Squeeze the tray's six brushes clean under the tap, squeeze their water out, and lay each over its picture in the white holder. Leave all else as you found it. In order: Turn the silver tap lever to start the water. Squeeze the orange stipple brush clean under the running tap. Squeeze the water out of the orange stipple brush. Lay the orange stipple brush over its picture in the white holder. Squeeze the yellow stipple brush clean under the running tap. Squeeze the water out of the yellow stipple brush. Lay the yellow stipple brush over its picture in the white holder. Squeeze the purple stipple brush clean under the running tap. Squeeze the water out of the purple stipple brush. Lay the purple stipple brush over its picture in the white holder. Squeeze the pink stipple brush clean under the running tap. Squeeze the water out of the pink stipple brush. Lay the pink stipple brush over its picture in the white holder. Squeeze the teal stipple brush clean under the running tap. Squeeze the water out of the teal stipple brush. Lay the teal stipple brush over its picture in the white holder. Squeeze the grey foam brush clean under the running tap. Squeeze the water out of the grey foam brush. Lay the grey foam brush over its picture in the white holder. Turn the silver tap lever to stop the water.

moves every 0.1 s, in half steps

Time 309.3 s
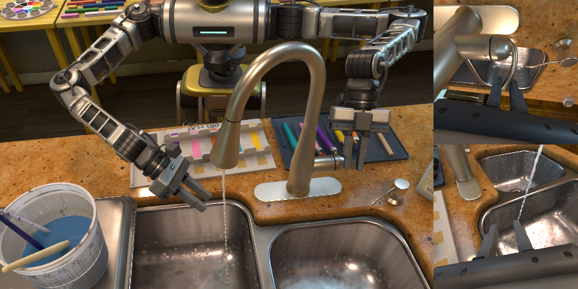C545 R487672374575557468476478405030e396638444 L566648377493581442599499486015e614612465

hold
hold
hold
L499494508502494502519
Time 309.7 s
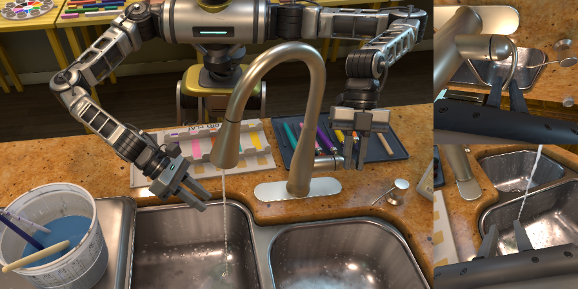C545 R486672374575557468476478405030e396638444 L566648377493581442599499486015e614612465

hold
hold
L500502498
L501494504502498500500
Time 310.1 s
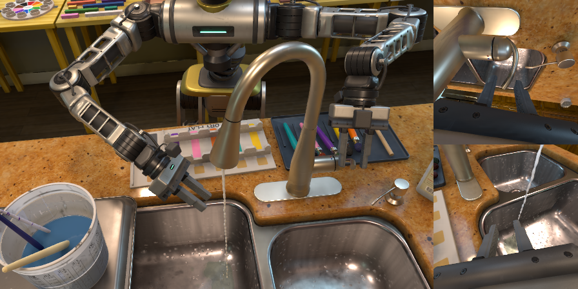C545 R486672374576557468476478405030e396638444 L566647378493582443599500489034e614612465

L505472524
L515464550508498499504
L532492585524496499500
L543528611538494499500
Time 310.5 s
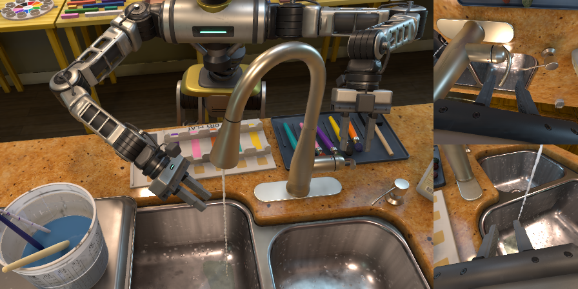C545 R486672374576557468476478405030e396638444 L569643388495586449600500491038e617613470

L551548620544492496500
L551554622546492496500
L551556622546492496500
L551556620544492494500
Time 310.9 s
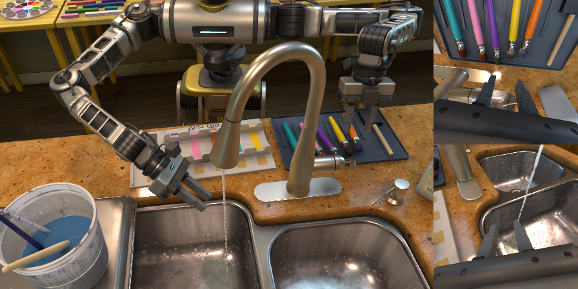C545 R486672374576557468476478405030e396638444 L580653414499598479600500497038e621619483

L548558615538492495500
L540556602530494496500
Re500500500 L530548575518496498500e502532558
L518534546
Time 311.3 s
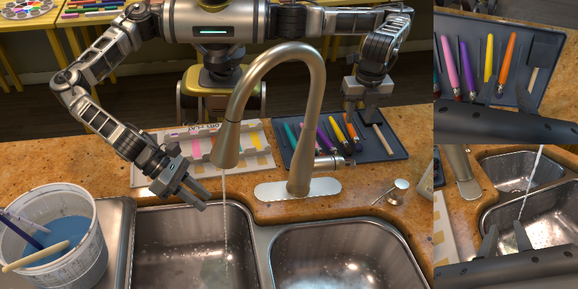C545 R486672374576557468476478405030e396638444 L588665435503600499600497501038e622625497

L509518519
L503506506
hold
hold
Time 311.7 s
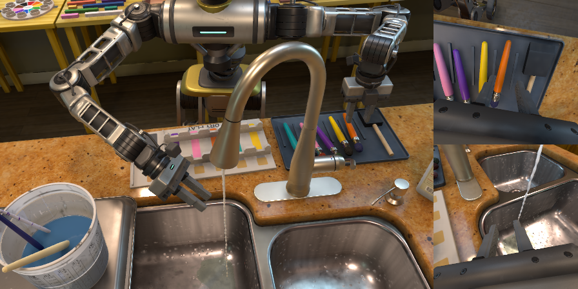C545 R486672374576557468476478405030e396638444 L589667438503600500600497501038e622627500

L498520500500502500500
L496538501
L496540501
L498532500
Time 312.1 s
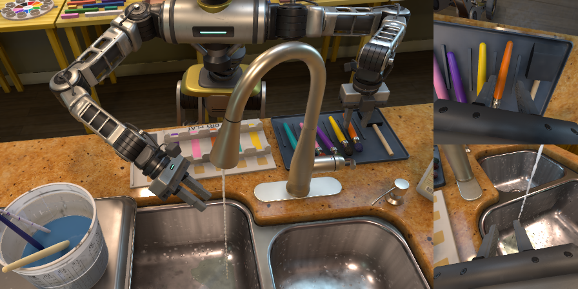C545 R486672374576557468476478405030e396638444 L589673438503600500600497500038e622627501

L500522500
L500514500
L500508500
hold
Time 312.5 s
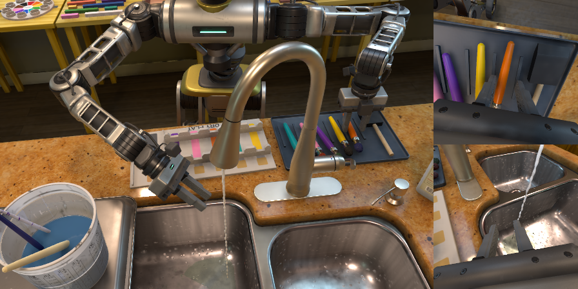C545 R486672374576557468476478405030e396638444 L589676438502600500600498500037e622627501

L500508500502500500500
hold
hold
L500504500500500498463
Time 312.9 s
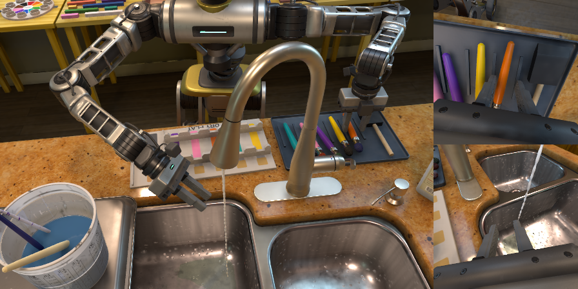C545 R486672374576557468476478405030e396638444 L589676438502600500600498500037e622627501

L500500500
hold
L500498500500500500500
hold
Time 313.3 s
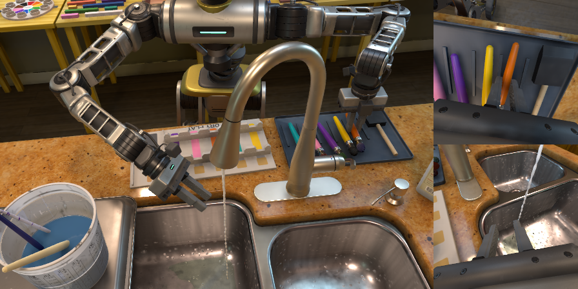C545 R486672374576557468476478405030e396638444 L589676438503600500600497500015e622627501

hold
hold
hold
L498466498
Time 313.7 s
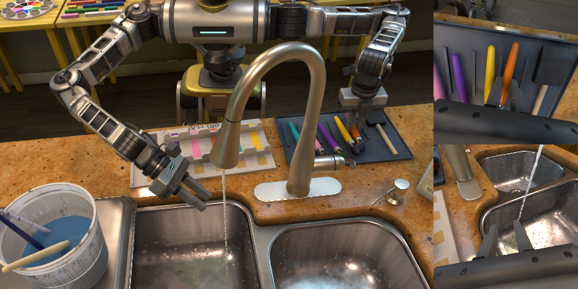C545 R486672374576557468476478405030e396638444 L589675438503600500600497500015e622627501

L490432497500506500500
L449428485498524498500
L405444472496544497500
L380460466495554493500
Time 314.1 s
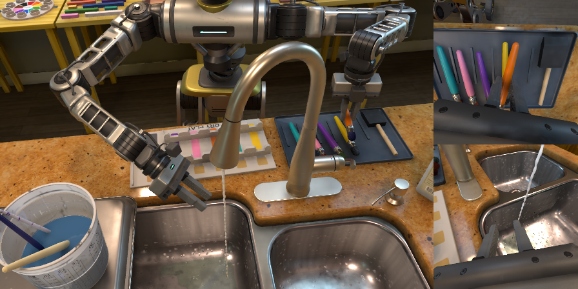C545 R486672374575557468476478405030e396638444 L578662435504600498598496483015e622622490

L372472463495558493500e468432371
L370478461493560491500e450428368
L370478461490560489500e430428370
L368480461490560487500
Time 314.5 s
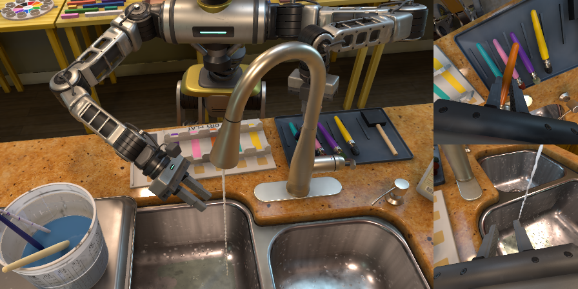C545 R486672374575557468476478405030e396638444 L551656426509599490581487443015e611607461

L369480457488560485500
L374482446485562482500
L386488433485562478500
L416504402484562472500e397482437
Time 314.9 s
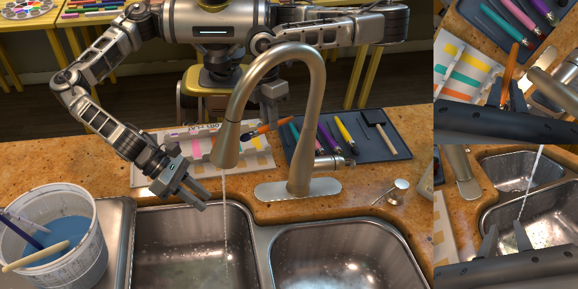C545 R486672374575557468476478405030e396638444 L524653415516596476545471416015e587597438

L447518374482560468500e417494457
L465526359481556464500e429504465
L473530358481554462500e431512469
L478536364481548464500
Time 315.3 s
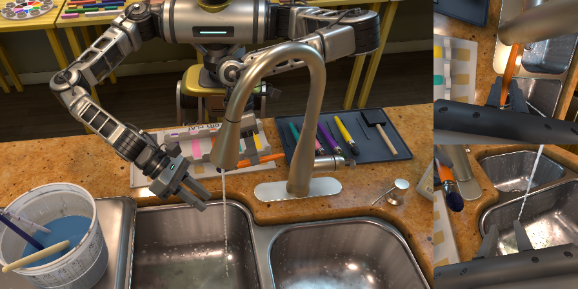C545 R486672374575557468476478405030e396638444 L514657388525586456498455411015e569597430

L485544375484540468500
L497548406489524481500
R502502498498500502500 L508546440
R517510490493500507500 L512528472496502499500
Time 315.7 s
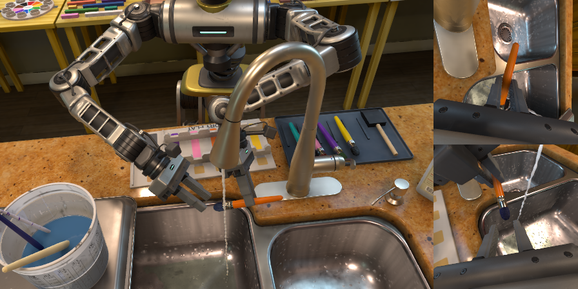C545 R486672374575557467476478406030e396638444 L512667368528579445475451417015e561604425

R533520477487500512500 L509510489
R539524475486500514500
R531520476486502514470
R516510486
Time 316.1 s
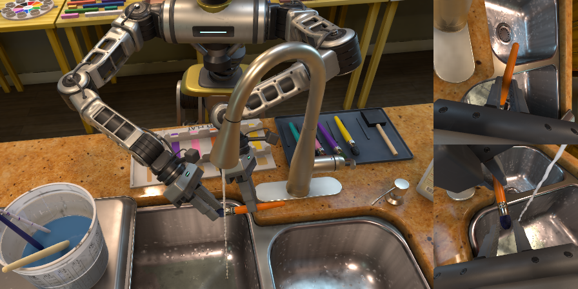C545 R493676369569561461478466408013e403637440 L513668367528578444474450417015e561605425

R508502497
hold
hold
hold
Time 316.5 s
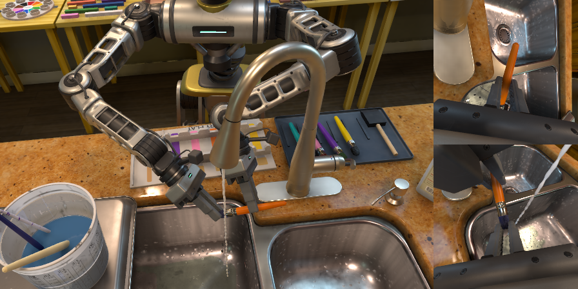C545 R494677368569561460478465409012e404636439 L514668367529578444474450417015e561605425

hold
hold
hold
hold
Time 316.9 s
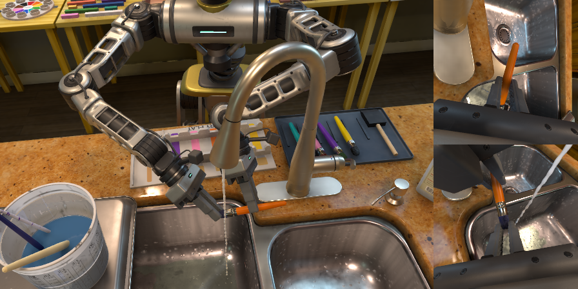C545 R494677368569561460478465409012e404636439 L514668367529578444474450417015e561605425

R507514489500500500500 L499514490501502504500
R509528477500502502500 L501530476501504504500
R514542466 L505544463501506504500
R515546462500504502500 L507548459501506506500
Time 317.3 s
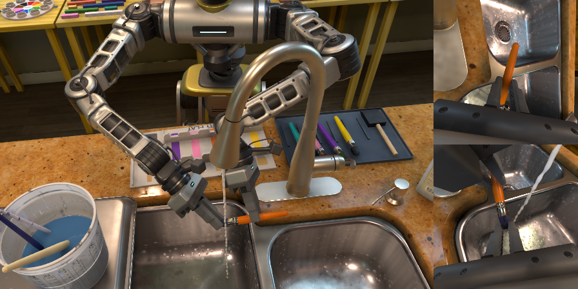C545 R495682364568562460478465409012e408639438 L515674362527578444474450417015e562609424

R514540466 L505542465e496520497
R511528476500502500512 L502530473501504504500e494514497
R506514487 L498514486
hold
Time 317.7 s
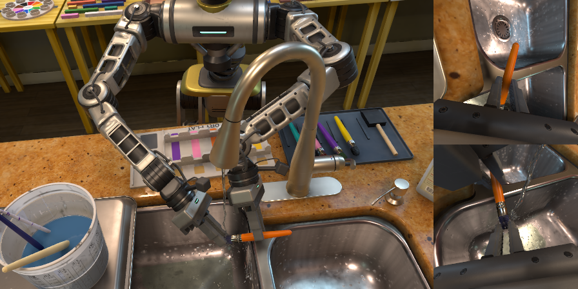C545 R496688358566562459477465409012e415643436 L517681356524579444473450418015e561613424

hold
R504500501500500500500
R504500501
hold
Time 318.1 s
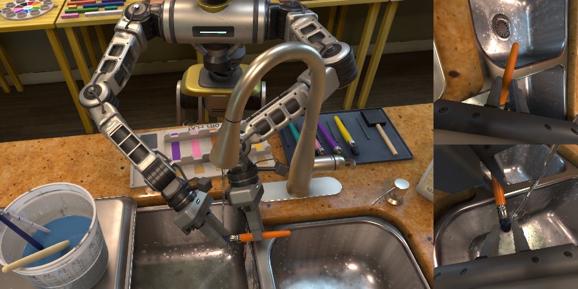C545 R497688358566562459477464409024e416643436 L516680356524579444473450418015e561613424

L502500500
R498498500500500500476
hold
R500500500
